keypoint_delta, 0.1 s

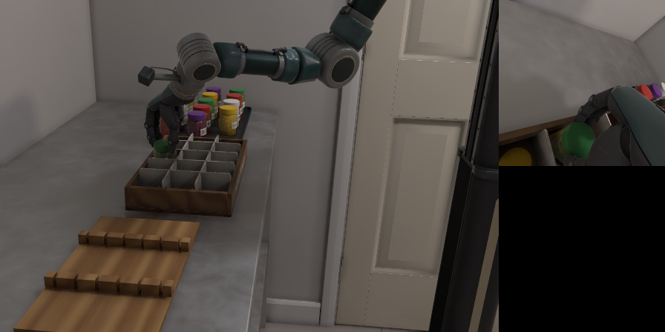R -169 364 1074, 0 100 1, -65 -1 76, 39, tips 15 19 124, 23 73 125, 7 74 125, -10 42 56, -22 41 51. Base. Camera 446, 1 36 93, 100 -3 0

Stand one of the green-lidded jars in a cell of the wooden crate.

R500501500497500504503500498t500499500i500501500m500501500r500500500l501499501 B500500500
